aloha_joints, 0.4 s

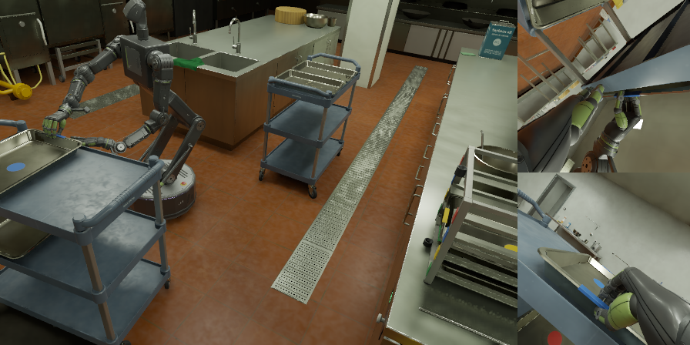R joints 67 -6 -84 48 -4 -19 75, 665 194 879, 50 36 -79, 63 47 61, 4, tips 16 33 124, 21 54 125, 4 50 125, -12 51 122, -28 53 109. L joints 7 2 2 67 148 -53 37, 538 174 866, 37 -19 91, -81 41 42, 29, tips 55 -104 74, 27 -143 97, 4 -153 102, -17 -145 97, -40 -124 84. Torso joints 390. Base. Camera 1132 1953 1762, -63 -55 -55, -69 72 7
[0.116, 0.029, 0.030, 1.174, 2.587, -0.920, 0.638, 0.31, 0.055, -0.104, 0.074, 0.027, -0.143, 0.097, 0.004, -0.153, 0.102, -0.017, -0.145, 0.097, -0.040, -0.124, 0.084, 1.165, -0.113, -1.471, 0.831, -0.071, -0.329, 1.304, 0.04, 0.016, 0.033, 0.124, 0.021, 0.054, 0.125, 0.004, 0.050, 0.125, -0.012, 0.051, 0.122, -0.028, 0.053, 0.109, 0.390, 0.000, 0.000, 0.000]

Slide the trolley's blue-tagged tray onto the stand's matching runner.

[0.114, 0.029, 0.030, 1.177, 2.586, -0.919, 0.638, 0.30, 0.055, -0.104, 0.075, 0.027, -0.143, 0.097, 0.004, -0.154, 0.102, -0.017, -0.145, 0.097, -0.040, -0.124, 0.084, 1.197, -0.069, -1.492, 0.933, -0.008, -0.390, 1.283, 0.00, 0.021, 0.076, 0.100, 0.019, 0.033, 0.113, 0.005, 0.038, 0.118, -0.012, 0.048, 0.122, -0.028, 0.050, 0.109, 0.390, 0.000, 0.000, 0.000]
